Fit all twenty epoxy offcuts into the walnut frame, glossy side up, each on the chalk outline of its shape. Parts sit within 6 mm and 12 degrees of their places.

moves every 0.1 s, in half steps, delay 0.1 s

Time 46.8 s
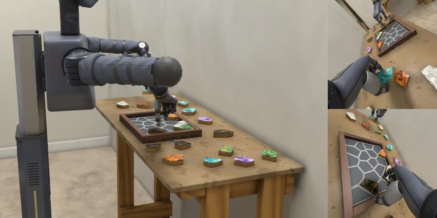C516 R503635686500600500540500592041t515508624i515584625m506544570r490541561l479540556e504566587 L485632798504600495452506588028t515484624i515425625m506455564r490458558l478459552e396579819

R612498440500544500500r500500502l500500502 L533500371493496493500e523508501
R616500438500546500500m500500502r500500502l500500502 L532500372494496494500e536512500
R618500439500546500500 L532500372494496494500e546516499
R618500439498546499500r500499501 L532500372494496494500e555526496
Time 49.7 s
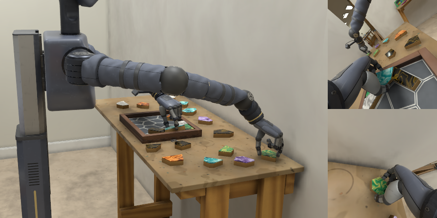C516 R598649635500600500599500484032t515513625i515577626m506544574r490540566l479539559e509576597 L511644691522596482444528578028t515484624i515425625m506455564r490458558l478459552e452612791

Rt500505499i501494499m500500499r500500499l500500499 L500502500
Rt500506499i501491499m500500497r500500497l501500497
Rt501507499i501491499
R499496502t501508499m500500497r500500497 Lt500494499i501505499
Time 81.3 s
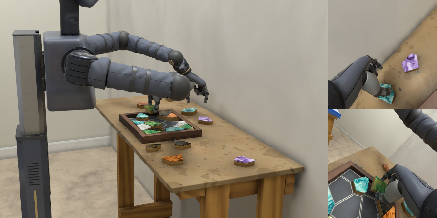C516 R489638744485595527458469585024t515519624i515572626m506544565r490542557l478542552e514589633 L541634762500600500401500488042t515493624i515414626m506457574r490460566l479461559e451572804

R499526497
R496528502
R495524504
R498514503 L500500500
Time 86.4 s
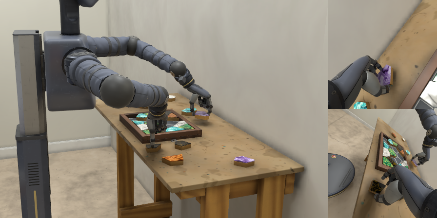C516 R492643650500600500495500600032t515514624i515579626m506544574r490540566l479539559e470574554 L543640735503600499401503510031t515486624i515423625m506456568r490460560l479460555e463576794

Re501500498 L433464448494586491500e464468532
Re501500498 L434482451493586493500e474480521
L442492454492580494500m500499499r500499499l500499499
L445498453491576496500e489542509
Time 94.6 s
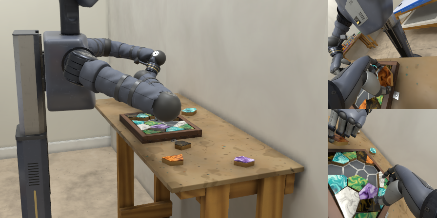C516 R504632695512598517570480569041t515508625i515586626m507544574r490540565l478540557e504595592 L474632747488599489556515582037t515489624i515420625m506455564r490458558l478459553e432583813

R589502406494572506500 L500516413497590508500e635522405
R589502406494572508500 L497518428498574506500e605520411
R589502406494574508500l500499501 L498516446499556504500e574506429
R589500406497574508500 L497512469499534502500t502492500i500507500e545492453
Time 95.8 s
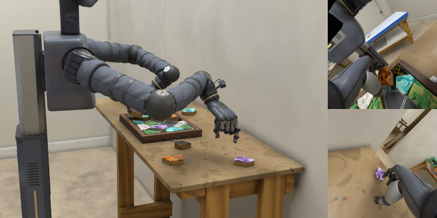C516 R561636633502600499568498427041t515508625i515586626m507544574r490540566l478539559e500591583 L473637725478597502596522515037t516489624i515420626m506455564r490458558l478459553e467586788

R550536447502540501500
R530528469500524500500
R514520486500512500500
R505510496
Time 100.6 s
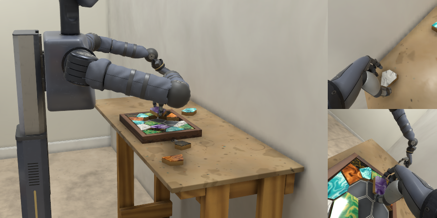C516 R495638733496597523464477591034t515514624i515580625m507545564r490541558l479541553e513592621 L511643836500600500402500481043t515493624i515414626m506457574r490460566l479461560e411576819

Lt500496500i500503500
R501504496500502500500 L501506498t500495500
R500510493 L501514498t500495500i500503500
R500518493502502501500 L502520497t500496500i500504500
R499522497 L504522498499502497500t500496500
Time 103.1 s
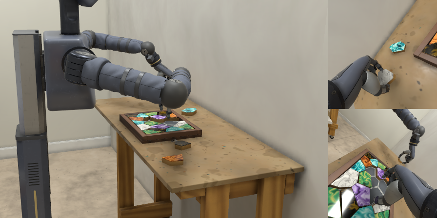C516 R505632701497599514459486590041t516508624i515585625m507544572r491541562l479540556e507586593 L501632790489599503401489500029t515484624i515425625m506456565r490458557l479459553e409573819

R544514369488490497500r500500502 L475500375502514508500e552494491
R543526370485490497500m500500501r500500502l500500502 L475500375502514508500e563496492
R539532380485492497500r500500502 L475500375503514509500e577494486
R534536402489494498500r500500502 L475504375503516509500
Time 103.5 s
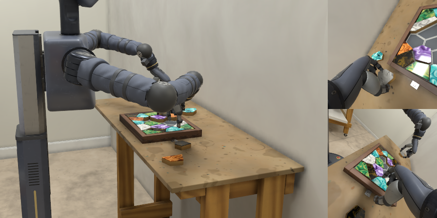C516 R513635676499600506454494588041t515508624i515585625m507544574r490541564l478540558e499585581 L496632766485599506402484509029t515484624i515425625m506456565r490458557l478459553e418572818

R526536426492494497500l501499501 L475508375503516509500
R516528455494496498500 L477514379502514508500
R507518478 L479518387502512508500
R504510493 L480520407502512508500e588504451
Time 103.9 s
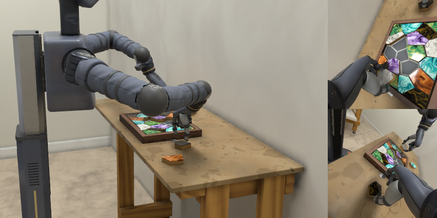C516 R519642660500600501450499587041t515508624i515585625m507544574r490541566l479539560e494585573 L491633740479597511404478519029t515484624i515425625m506456565r490458557l478459553e439572811

L486518431501508506500
L492514458501504503500
L493512481
L497506493
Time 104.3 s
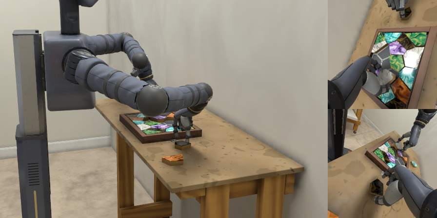C516 R519643659500600500450500587041t515508624i515585625m507544574r490541566l479539560e494585573 L487637724476596513407473525029t515484624i515425625m506456565r490458557l478459553e454574802

L498500499498502499500
L500498500
L500500500500500500500
Rt500504500i500496500
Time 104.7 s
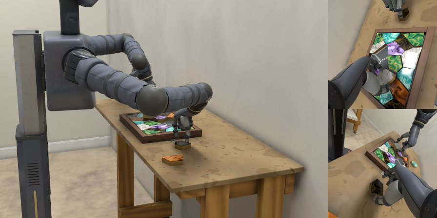C516 R519643659500600500450500587041t515508624i515585625m507544574r490541566l479539560e494585573 L487638724476596513407474526029t515484624i515425625m506456565r490458557l478459553e455574802

R500506500t500505500i500495500 L503504499
R500514500t500505500i500495500 L506510499
R498520499t500504500i500495500 L506518499502500501500
R498520499t500504500i500495500 L503522499
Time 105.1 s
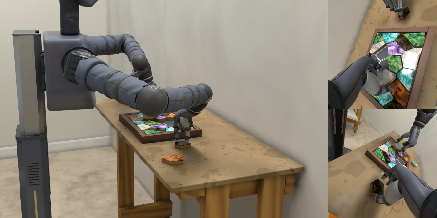C516 R519645659500600500450500587034t515513624i515581625m507544574r490541566l479539560e494586574 L488639723476596513407473525029t515484624i515425625m506456565r490458557l478459553e455575801

R500518500i500495500 L498522499
R500514500t500504500i500495500 L497518501t501493499
R500510500t500501500i500498500 L496514502
R500506500t501505499i501494499m500500498r500500499l500500499 L498510503
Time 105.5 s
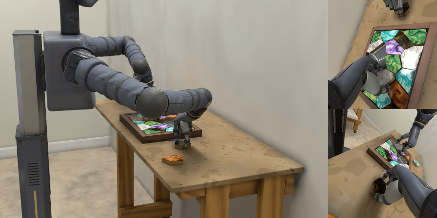C516 R519649659500600500450500587030t514515624i515576626m507544574r490541566l479539560e494587574 L488644723475596514407473525029t515484624i515425625m506456565r490458557l478459553e456578801

Rt501507499i501493499m500500497r500500497l501500497
Rt501508499i501492499m500500497
Rm500500497r500500497
Rm500500497r500500497l500500497
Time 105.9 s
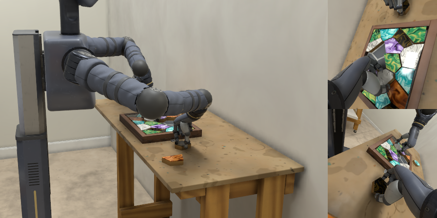C516 R519649659500600500450500587029t515516624i515575625m507544571r490540563l479539557e494588574 L487645724475596514407473525029t516484624i515425625m506456565r490458557l478459553e455578801

R500498500m500500497 Lt500494500i500505500
R497482505498504499500m500500497r500500497 Lt500498500i500502500
R493460517498512499500m500500497r500501497l500501498 L500498500t500501500i500499500
R486440543496526499500e511470505 L502492501t500502500i500498500
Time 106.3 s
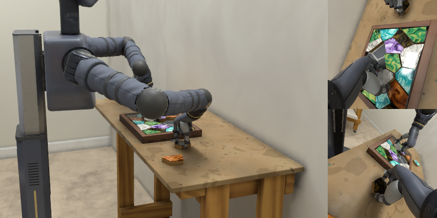C516 R519648659500600500451500587029t515516624i515575625m507544568r490540560l479539555e494587574 L488645724475596514407473525029t515484624i515424626m506456565r490458557l478459553e455578801

R478432569491542499500m500501498 L509482504t500503500i500497500
R472442589488554499500 L535464512498502496500t500504500i500496500e496472507
R468462599488562499500r499501499l500501499 L562452522494502494500t500507500i500491500m500501504r500500503l500500502
R467482603487566501500 L588454534494502491500m500500506r500500504
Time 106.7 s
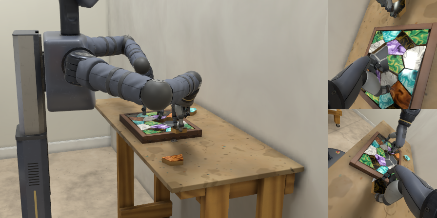C516 R515635672500600494477506597029t515516624i515575625m507545565r490541558l479540553e498581578 L491641725477596514407474526034t515487624i515421626m506456565r490458557l478459553e455576801

R467494603488566504500 L602464546495504489500m500500506r500500504l500502505
R468502606488568504500 L604478560493504488500m500500506r500502506e484496513
R468504606488570507500 L598492573492504487500r500502504l501501504e479502517
R469510604490568508500 L584504590493504486500r500502503e468506522
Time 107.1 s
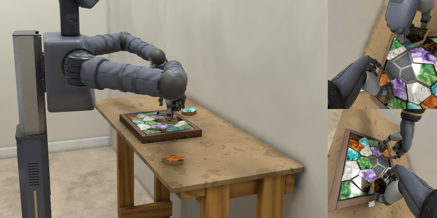C516 R507633696492598484530517594029t515516624i515575625m507545565r490542558l478541552e512577605 L514632735484598509406482529043t515493624i515414626m506456572r490459563l478461557e451572804

R469514597490564508500 L568514603493506486500m500500501r500500502
R474514582493554507500 L553520612493506486500r500500501l500500501
R479514563496544507500 L539530615492504487500
R486512539498528503500 L527532600493502488500
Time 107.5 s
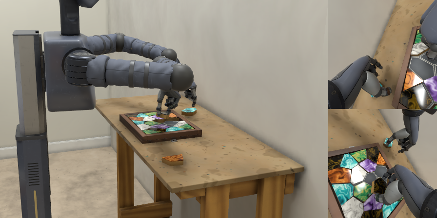C516 R501636716479596484565526572029t515516624i515575625m507545565r490542558l478541552e515579629 L529636758494600504406493534043t515493624i515414626m506456574r490460566l479461559e442577810

R494508520499514502500 L519532580497502491500
R499506504 L512526551497502493500
R501502498500502500500 L505520525
L502510508
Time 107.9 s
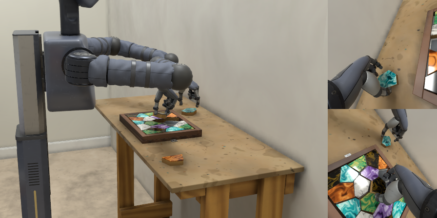C516 R499638720476596485571528565028t515516624i515575625m507545565r490542558l478541552e515580632 L533642773500600500406500535043t515493624i515414626m506456574r490460566l478461560e438581811

hold
hold
R504500501 L498512499t499497500i500502500
R512500501500502500500 L500522500t499495500i500504500e504502498
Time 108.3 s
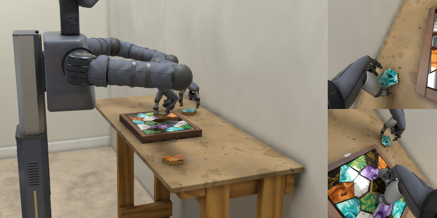C516 R500638720476596485571528564028t515516624i515575625m507545565r490542558l478541552e515580632 L533644773500600500406500535043t515492624i515414626m506456574r490460566l478461560e438581811

R513502499 L500528500t500495500i500504500
R511504498 L500522500t500496500i500504500
R504510498 L498516499t500496500i500505500
R498516499 L500508500i500505500
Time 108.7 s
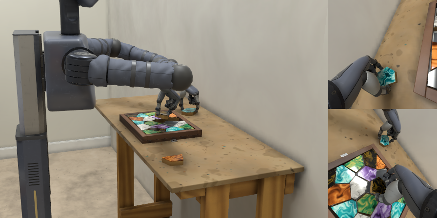C516 R502639720476596485572528564028t515516624i515575625m507545565r490542558l478541552e515580632 L533648773500600500406500535035t515488624i515418626m506456574r490460566l478461560e438582811

R492522497 Lt500497500i500505500
R492526494 Lt500498500i500502500
R495522497 Lt501494499i501506499m500500498r500500498l501500498
R497514498 Lm500500497r500500497
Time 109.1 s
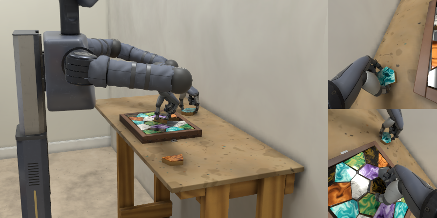C516 R501644719476596485572528564028t515516624i515575625m507545565r490542558l478541552e515583631 L533649773500600500406500535033t515486624i515421626m506456574r490460565l478461559e439582811

Re501494498 Lt501492499i501508499m500500497l501500497
Lm500500497r500500497
Lm500500497r500500497l501500497
Lm500500497
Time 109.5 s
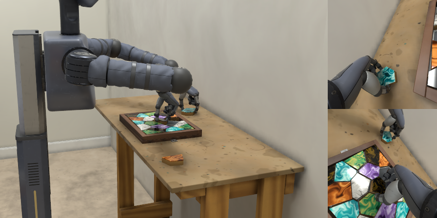C516 R501645719476596485572528564028t515516624i515575625m507545565r490542558l478541552e515582631 L533649773500600500406500535032t515486624i515421625m506456570r490460562l479461556e439582811

Rt500505500i500495500 L499496497500502500500m500500497r500500497l500500498
Rt500502500i500498500 L497482491502506501500
Rt500499500i500501500 L491462477501516503500m500500497r500499498l500499498
R501492496t500498500i500502500 L479442448503538507500
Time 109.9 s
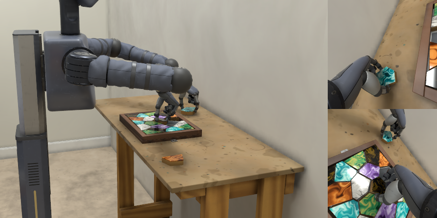C516 R501645719476596485572528564029t515516624i515575626m507545565r490542558l478541552e515582632 L532645771499600501409499540032t515486624i515422625m506456566r490460559l479461554e439581811

R506480487501496498500t500497500i500504500 L466434415508560510500
R519462465502486497500t500496500i500504500 L457448385511580512500m500499499r500499499l500499499e546474478
R532448437502476497500t500495500i500507500m500499504r500498503l500499502 L451470369514592512500
R545450407505466496500m500500506r501497504l501498503 L448492365517594511500
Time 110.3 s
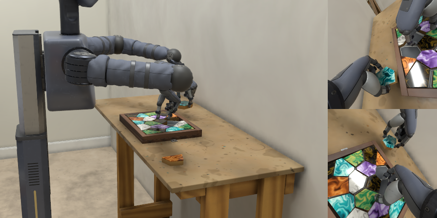C516 R504637712479597484566526571036t515512624i515580626m507544566r490541558l478541553e515578622 L523635750494599511443488581032t515486624i515422625m506455564r490459558l479459552e447577807

R553462389507458493500m500500506r500499506l500499505 L450506373516590508500
R550478377507454493500m500500505 L456512396514574504500
R544492376507452493500r500501503l500500503e446494358 L466512422511554502500e550496457
R534500374508452496500m500499502r500500502 L479510455506534502500e532496471
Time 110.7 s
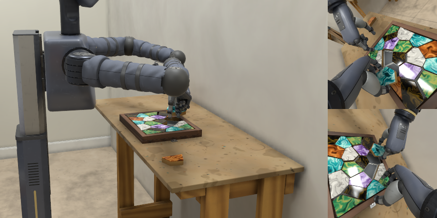C516 R514632690488598484545519587039t515509624i515584626m507544572r490540564l478540557e510576599 L515636729500597523490477597033t515486624i515422625m506455564r490458558l478459552e458578798

R525500372508452496500r500500502l501500502 L490506479502516501500
R514500370509452497500m500500501 L494504494502506501500
R506500369509452497500
R495506367509452497500
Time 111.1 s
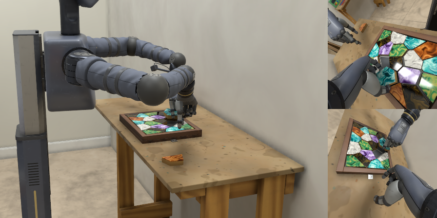C516 R519632659497599490508510599039t515509624i515584626m507544574r490540566l479539559e489577568 L513638725502597525503475597033t515486624i515422625m506455564r490458558l478459552e463577794

R485514367510452499500
R478524370510454499500
R477532379509456501500
R477536401506464502500
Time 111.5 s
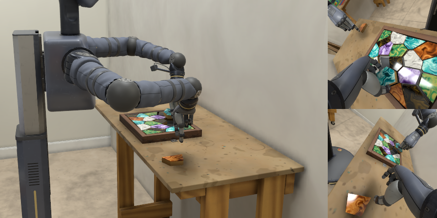C516 R516636635500600497480503598039t515509624i515584626m507544574r490540566l479539559e474577557 L513638725502597525502475597033t515486624i515422625m506455564r490458558l478459552e463577794

R481536425504472501500
R488528453502482501500
R496520478
R498510492500496500500
